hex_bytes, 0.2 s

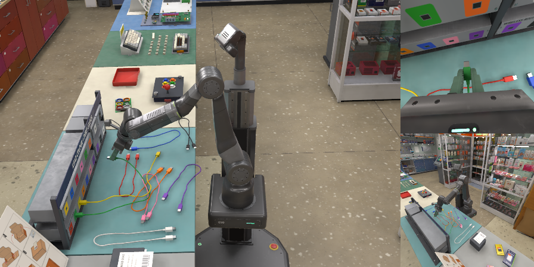R -416 1126 1571, -49 87 6, 12 0 99, 15. Base. Camera 1228, -2 54 84, 100 3 0

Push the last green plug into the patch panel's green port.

9BD6DA70A863800755FFF800800800
